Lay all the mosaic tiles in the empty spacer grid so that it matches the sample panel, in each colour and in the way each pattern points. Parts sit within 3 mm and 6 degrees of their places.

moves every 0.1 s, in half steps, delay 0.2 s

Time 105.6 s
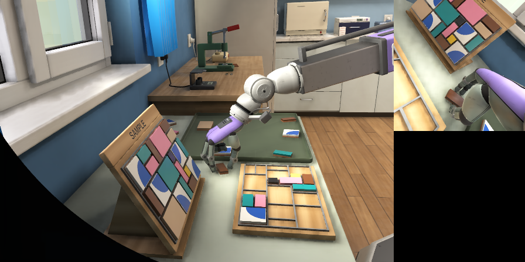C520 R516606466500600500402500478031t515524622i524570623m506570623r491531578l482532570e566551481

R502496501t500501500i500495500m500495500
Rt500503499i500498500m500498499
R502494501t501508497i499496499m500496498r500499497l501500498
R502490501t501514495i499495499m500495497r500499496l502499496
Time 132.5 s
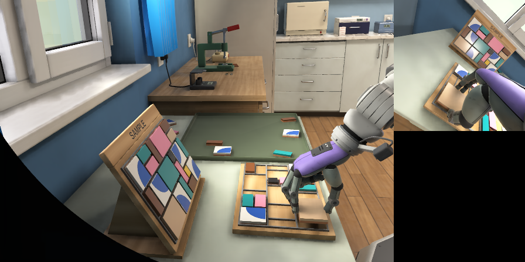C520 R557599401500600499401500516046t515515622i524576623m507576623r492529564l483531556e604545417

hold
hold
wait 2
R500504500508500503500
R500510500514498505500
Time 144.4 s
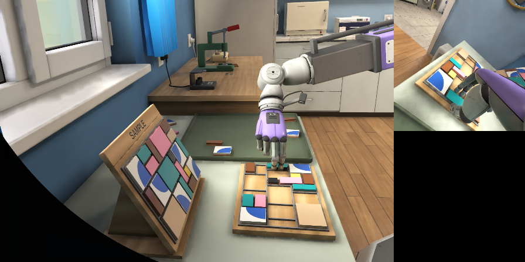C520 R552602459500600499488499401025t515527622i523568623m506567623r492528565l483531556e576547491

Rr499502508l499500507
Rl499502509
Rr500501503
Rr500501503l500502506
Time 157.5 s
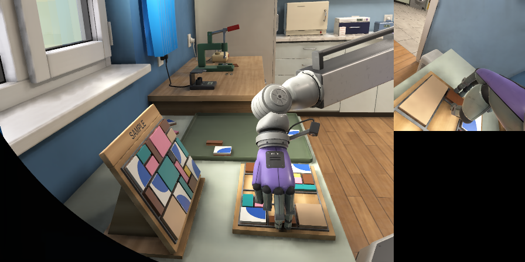C520 R542602396503600499487499401022t515528622i524566623m506565623r492529564l483531557e563548436

Rr500500503l500500506
Rt501500500m500501500r499501509l500500505
Rl500501509
Rl500501504
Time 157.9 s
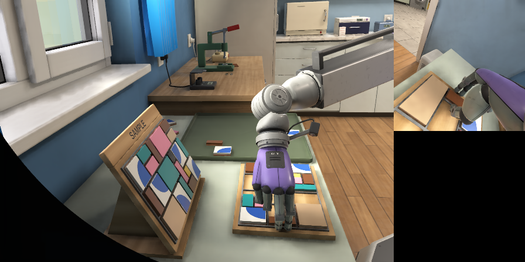C520 R542602396503600499487499401028t514525622i524569623m506568623r492529566l483531558e563548436

Rr500502505l500501507
Rr500501503
R502494501r500501503
R502484501l500501502
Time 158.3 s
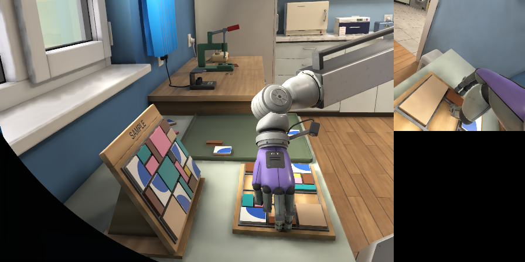C520 R542602396503600499487499401029t515525622i524569623m506569623r492530575l482531566e563548436

R503472507l500501502
R509464528
R517462556500502500500t500498500i500502500m501502500
R525470586499504502500t500495500i500505500m501506500
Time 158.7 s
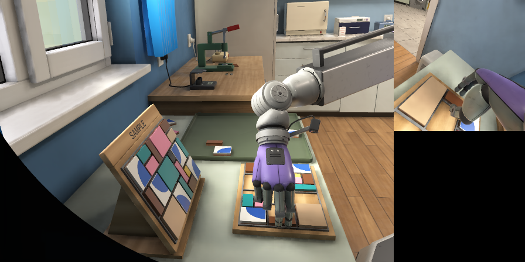C520 R542600396503600499487499401029t515526622i524569623m506569623r492531578l482532570e563546437

R531478609t500491500i500508500m500509500
R536484620500504500500t500490500i500510500m500510500
R537488628503504500500t500489500i500511500m500511500
R538492631503504500500t500492500
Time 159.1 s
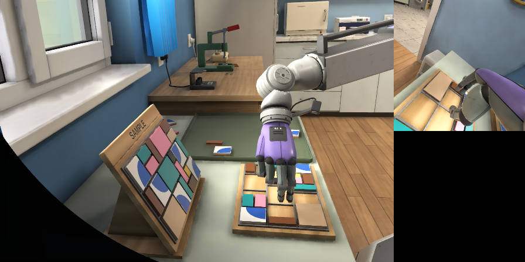C520 R546594409502600498486499401035t515522622i524573623m507573623r492531578l482532570e569541451

R538494631501504498500
R539496632500504500500
R538498631502504501500
R538500631503504500500
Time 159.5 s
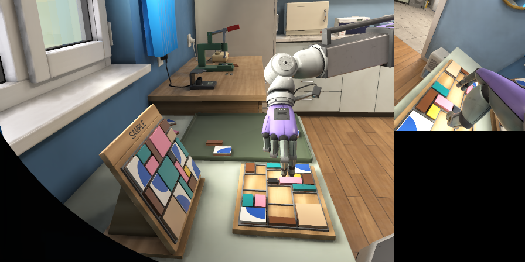C520 R554592439501600498482499402060t515510622i524585623m507585623r492531578l482532570e578539475

R538500634503504500500
R538502634503506500500
R538502631
R536504630503504500500
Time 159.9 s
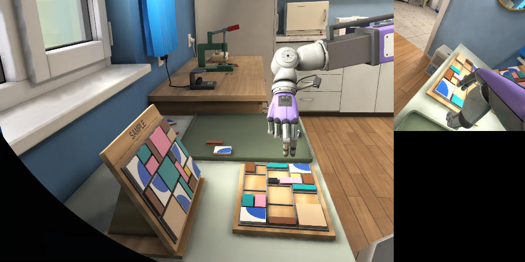C520 R560592463501600499480499402060t515510622i524585623m507586623r492531578l482532570e588539498

R536506630503504500500
R537508633501504498500
R536510627500504500500
R534512619503504500500
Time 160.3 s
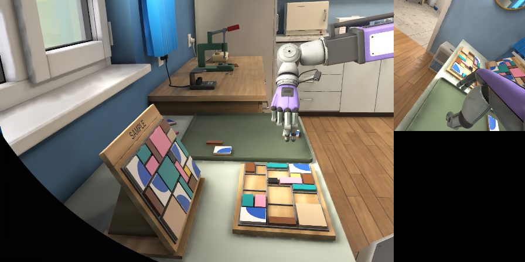C520 R569593493500600499476499403060t515510622i524585623m507586623r492531578l482532570e596539519

R530514604503504500500
R524514585
R519514564503502500500
R510514541
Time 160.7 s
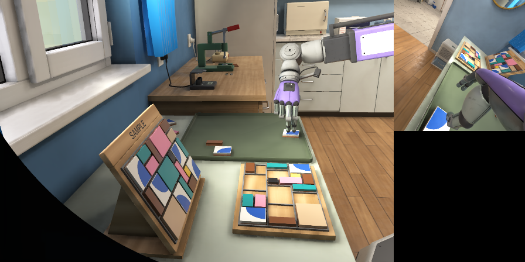C520 R575596517500600499473499404060t515510622i524585623m507586623r492531578l482532570e603541539

R505512521
R501506508
hold
hold
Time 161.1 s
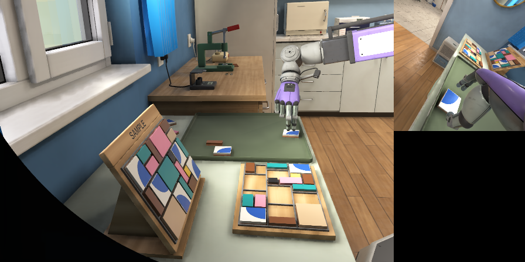C520 R577599527500600500472500404060t515510622i524585623m507586623r492531578l482532570e605544546

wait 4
R501500498
hold
hold
hold
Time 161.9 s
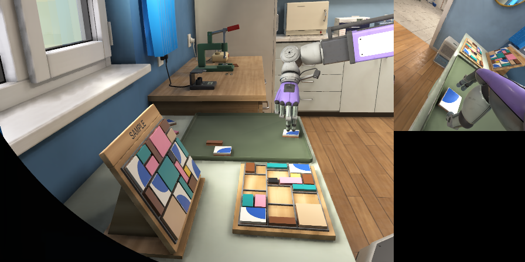C520 R577599527500600500472500404060t515510622i524585623m507586623r492531578l482532570e605544546

R500516500
R500530497
R500530497
R501520498
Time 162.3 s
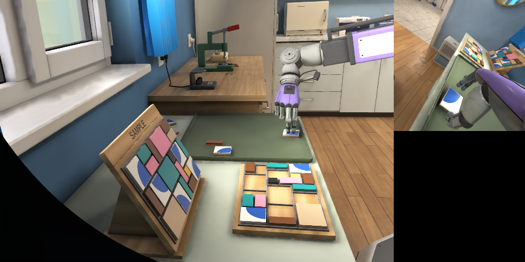C520 R577601527500600500472500404060t515510622i524585623m507586623r492531578l482532570e605545546

R502510501500502500500
hold
hold
Rt500501500i500499500m500498500
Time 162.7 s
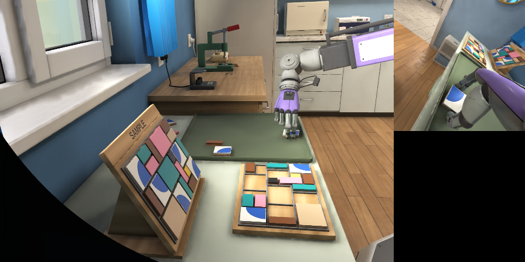C520 R577605526500600500471500404060t515510622i524585623m507586623r492531578l482532570e605549546

Rt500505500i500495500m500495500
Rt500508500i500492500m500491500
Rt500506500i500501500m500499500
R500498500t500504500i500499500m500499500r500500499l500500499
R500496500t501508499i500497500m500497499r500499496l501499497
Rt501510498i500494500m500494499l502499496
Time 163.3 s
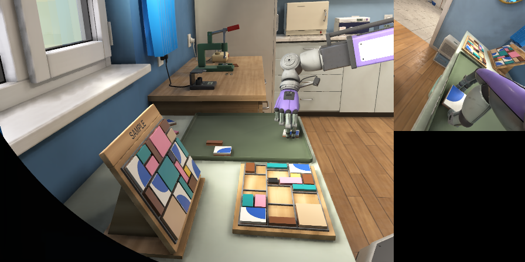C520 R577605527500600500471500404050t515514622i524580623m507580623r492531578l482532570e605549546

R502492501r500499496l502499496
R502488501t500509498i499494499m499494499r500499496l502500496
R502482501i499494500r500499496l501499496
R502476501t500510499i499494500m500493499r500499496l501499496
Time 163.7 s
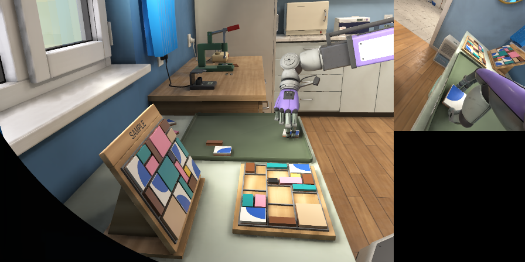C520 R577605526500600500471500404047t515518621i524580623m507580623r492530575l483531566e605548546

R502472501t501511498i500494500r500499496l500499496
R500470500m500494499r500499496
R500480500r500499496l500500498
Rr500499496l501501498
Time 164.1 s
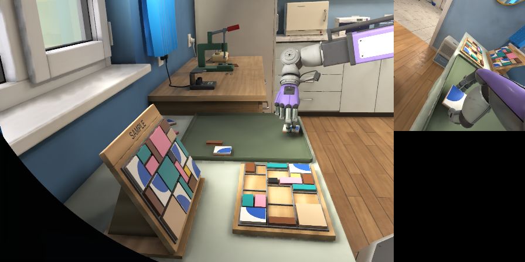C520 R577600527500600500471500404047t515517622i523579623m506579623r492529570l484530561e605545546

hold
hold
R499490492499504502500r500500497l500500499
R493482478497510500500
R485480458497522500500
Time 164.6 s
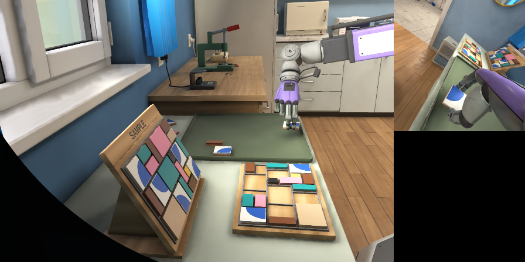C520 R577598527500600500471500404047t515517622i524579623m506579623r492528566l484531557e605543546

R475480438497534500500
R468482419497544500500
R464486409496550502500
R464490404496552502500
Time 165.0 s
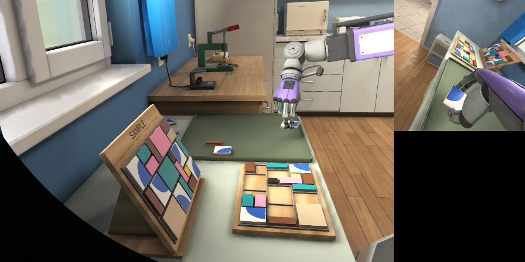C520 R574594518500600499457499410047t515517622i524579623m506579623r492528565l483531556e606540539

R464492404495550504500
R465494410495548504500
R467498414497548505500
R467498414497546505500
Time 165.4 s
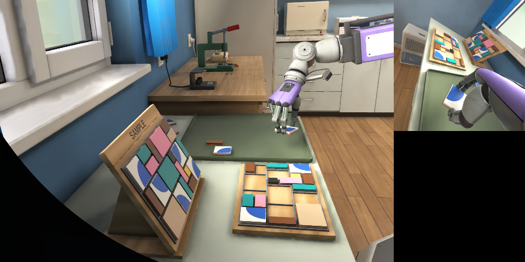C520 R568593501500600497431498427047t515517622i524579623m506579623r492528565l483531556e609539520

R469500415497546505500
R470500418498544503500
R468502419498544503500
R467502418498544506500
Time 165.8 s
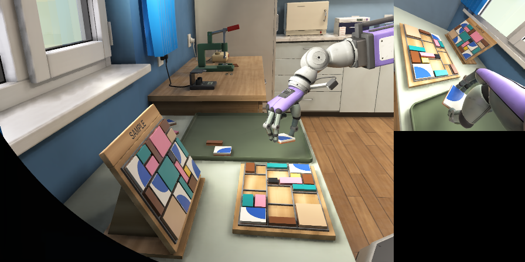C520 R560592481496600496410495458047t515517622i524579623m506579623r492528565l483531556e610540501

R468506417498544506500
R470508421498540506500
R471510426499538504500
R476514440498534503500
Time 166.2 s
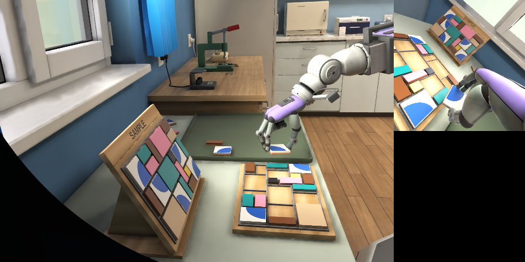C520 R553594464493600496401492488047t515517622i524579623m506579623r492528565l483531556e607541480

R482516453498526503500
R491516472499516502500
R496512488
R500506497500502500500
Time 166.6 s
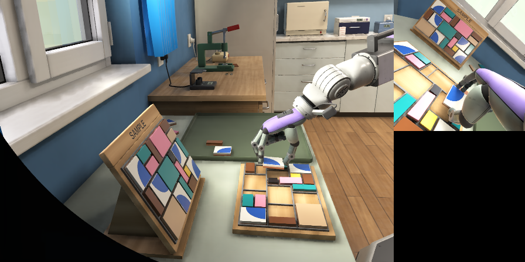C520 R548596452490599497401490510047t515517622i524579623m506579623r492528565l483531556e603545463

hold
hold
hold
hold
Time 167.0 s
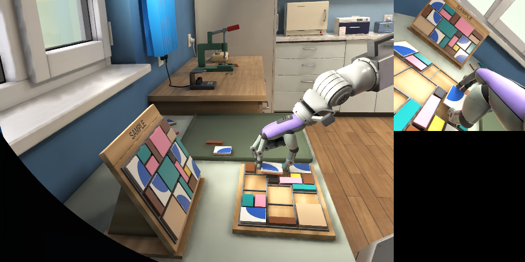C520 R547599449490599498402490515047t515517622i524579623m506579623r492528565l483531556e602547460

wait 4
R502496504
hold
hold
hold
R502504501506500499500
R502510501510500500500
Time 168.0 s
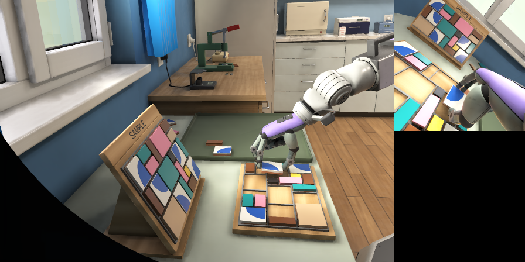C520 R547599449490599498402490515047t515517622i524579623m506579623r492528565l483531556e603546460

R502512501510500500500
R502508501
R500504500
R501500498
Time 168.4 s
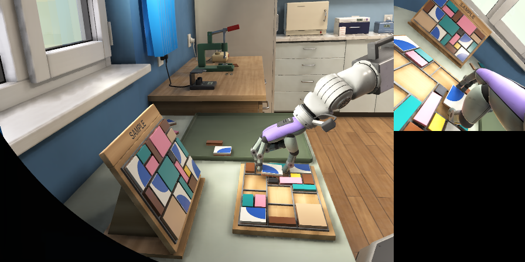C520 R547601449490599504402490514047t515517622i524579623m506579623r492528565l483531556e602548458

R502500501494500501500
R502502504489500502500
Rt500511498r500501498
Rt500508499i499496500m500496500r500501499
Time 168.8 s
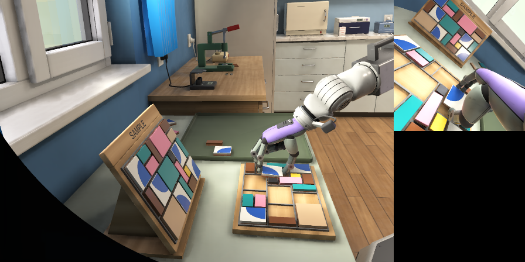C520 R547601449490599503402490514047t515517622i524579623m506579623r492528565l483531556e602549458

Rt500503500i500499500m500499500r500500499
Rt500499500i500501500m500501500r500499500
hold
Rt500499500i500501500m500501500
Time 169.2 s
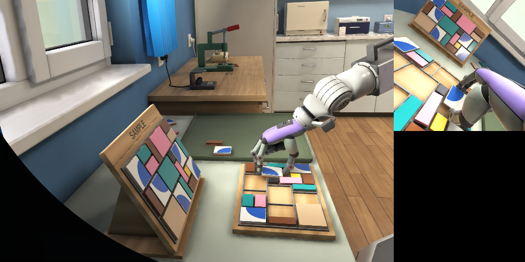C520 R547602449489599499402490515048t515516622i524580623m506580623r492528564l483531556e603549460

Ri500501500m500501500
R500496503500500497500t500499500i500501500
R498492503499502480500
R493488503498502464500t500499500m500501500r500500503l500499504
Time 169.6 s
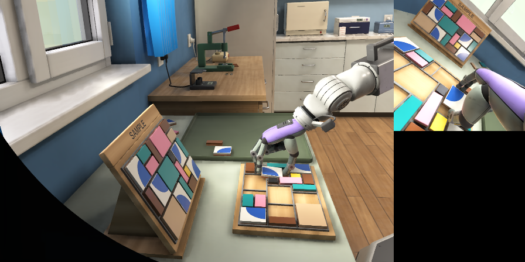C520 R547602449489599499402490515051t515515622i524581623m506581623r493527565l483531556e603549460

R500490500499500470500t500499500r499502507l499500508
R513494499t500499500i500501500l499500507
R520496499r499501504l499502509
R520496499r500501503
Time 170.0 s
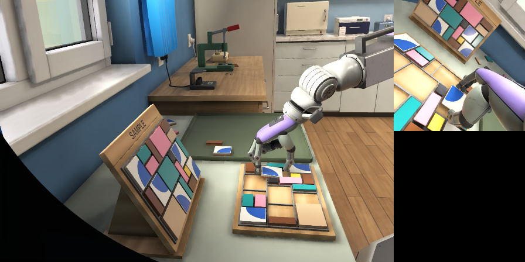C520 R548600449507600499402508516052t515514622i524581623m506582623r492528570l483530561e595544459

R516498499r500501503l500502505
R511498498r500501503
Rr500501502
Rr500501502l501500502
